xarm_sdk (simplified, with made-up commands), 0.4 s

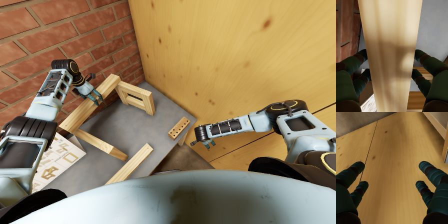R 327 -286 858, 14 -40 -91, 94 34 0, 84, tips 19 -50 131, 19 50 131, -19 50 131, -19 -50 131. L 592 367 1048, 0 1 -100, -54 -84 -1, 64, tips 19 39 131, 19 -41 131, -19 -41 131, -19 39 131. Base. Camera 122 -9 1599, 51 -7 -86, -13 -99 0
right.set_servo_cartesian([327.2, -286.5, 858.4, -179.9, 24.9, 110.0])
right.set_gripper_position(637)
right.move_thumb(18.7, -50.2, 131.2)
right.move_index(18.6, 49.7, 131.0)
right.move_middle(-18.6, 49.7, 131.1)
right.move_ring(-18.6, -49.7, 131.0)
left.set_servo_cartesian([592.0, 367.3, 1048.4, -179.7, 0.1, -32.7])
left.set_gripper_position(487)
left.move_thumb(18.8, 39.1, 130.6)
left.move_index(18.6, -41.1, 131.2)
left.move_middle(-18.6, -40.7, 131.2)
left.move_ring(-18.6, 39.2, 131.0)
base.move(0.0, 0.0, 0.0)

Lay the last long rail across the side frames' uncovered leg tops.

right.set_servo_cartesian([327.3, -286.4, 858.5, -179.9, 24.9, 110.0])
right.set_gripper_position(639)
right.move_thumb(18.7, -50.4, 130.9)
right.move_index(18.6, 50.1, 131.0)
right.move_middle(-18.6, 50.4, 130.8)
right.move_ring(-18.6, -49.7, 130.9)
left.set_servo_cartesian([591.7, 367.7, 1047.4, -179.7, 0.1, -32.7])
left.set_gripper_position(592)
left.move_thumb(18.8, 46.9, 130.6)
left.move_index(18.6, -47.1, 131.3)
left.move_middle(-18.6, -47.1, 131.2)
left.move_ring(-18.6, 47.9, 131.0)
base.move(-0.2, 0.0, 0.0)
